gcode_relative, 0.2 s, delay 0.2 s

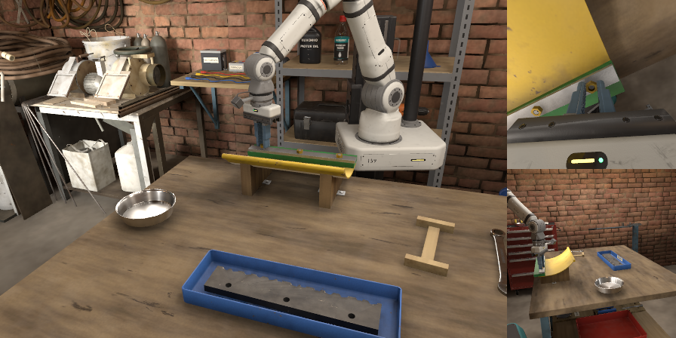R 328 -410 102, 0 1 -100, -66 -75 0, 18. Base. Camera 1416 -352 529, -90 -7 -43, -6 100 -4

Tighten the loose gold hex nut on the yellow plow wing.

G91 G1 X0.0 Y0.0 Z0.0 A0.2 B-0.2 C6.4 S31.2
